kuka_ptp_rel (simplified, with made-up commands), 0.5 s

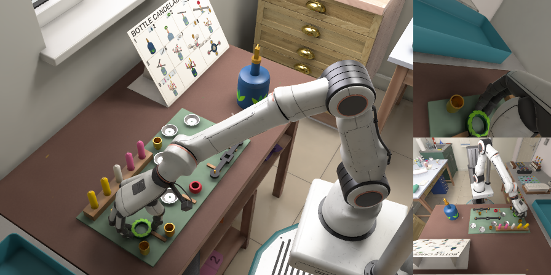R joints -24 14 112 17 21 -35, 595 289 809, 0 1 -100, 82 57 0, 50, tips 21 28 177, 33 98 178, 9 100 177, -14 57 86, -30 56 78. Torso joints 356. Camera 187 834 1934, 24 -62 -75, -93 -37 1

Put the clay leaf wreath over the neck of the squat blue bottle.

PTP_REL {A1 0.33, A2 -2.98, A3 -1.14, A4 -5.43, A5 4.50, A6 3.47}
GRIP(34.8)
SET_middle({middle_x 0.0, middle_y -1.0, middle_z -0.1})
SET_ring({ring_x -0.8, ring_y 1.7, ring_z -2.5})
SET_little({little_x -0.7, little_y 1.0, little_z -2.3})
